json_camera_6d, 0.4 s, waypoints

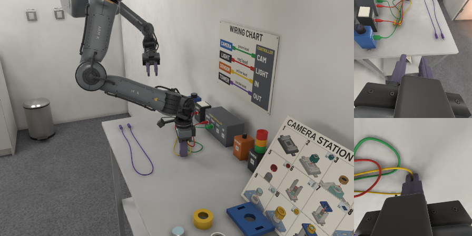R 26 140 1295, 1 91 42, 14 42 -90, 3. L -131 -240 1716, 12 86 -50, -99 7 -12, 30. Base. Camera 685, -1 -91 -42
{"right": {"position": [0.026, 0.140, 1.295], "rotation": [0.990, -0.069, 0.120, 0.137, 0.416, -0.899], "gripper": 0.003}, "left": {"position": [-0.131, -0.240, 1.716], "rotation": [0.066, -0.511, -0.857, -0.991, 0.067, -0.117], "gripper": 0.030}, "base": [0.000, 0.000, 0.000]}

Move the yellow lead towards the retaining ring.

{"right": {"position": [0.031, 0.195, 1.160], "rotation": [0.997, -0.047, 0.066, 0.080, 0.423, -0.903], "gripper": 0.000}, "left": {"position": [-0.131, -0.240, 1.716], "rotation": [0.066, -0.511, -0.857, -0.991, 0.067, -0.117], "gripper": 0.030}, "base": [0.000, 0.000, 0.000]}
